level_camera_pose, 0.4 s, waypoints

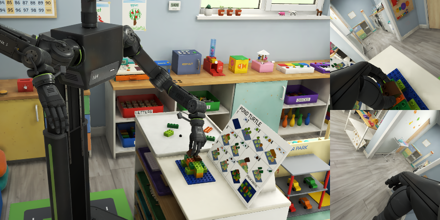R -301 489 992, -1 100 0, 63 1 -78, 81, tips 13 -10 103, 18 89 104, 3 90 105, -11 90 102, -24 88 86. L 163 812 1417, -16 99 -4, -26 0 96, 27, tips 13 -19 105, 20 -58 106, 5 -58 105, -9 -36 47, -18 -35 42. Base. Camera 910, 2 40 92, 100 -5 0
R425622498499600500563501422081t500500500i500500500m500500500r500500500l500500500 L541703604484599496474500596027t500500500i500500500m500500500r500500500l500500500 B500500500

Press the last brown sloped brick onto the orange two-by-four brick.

L541708604483599496474500597012t501483496i499509497m500508497r500501501l501501501
